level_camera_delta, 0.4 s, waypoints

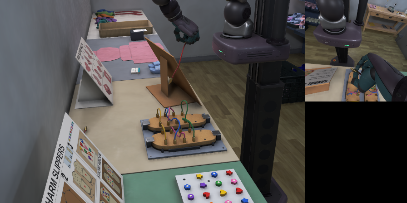R 119 337 1277, -9 91 39, 97 17 -18, 0, tips 18 36 107, 18 57 108, 7 45 63, -11 43 55, -22 42 50. Base. Camera 689, -2 42 91, 100 4 0

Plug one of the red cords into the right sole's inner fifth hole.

R500500500500500500499t501506498i502492495m500500500r500500500l501500501 B395471496
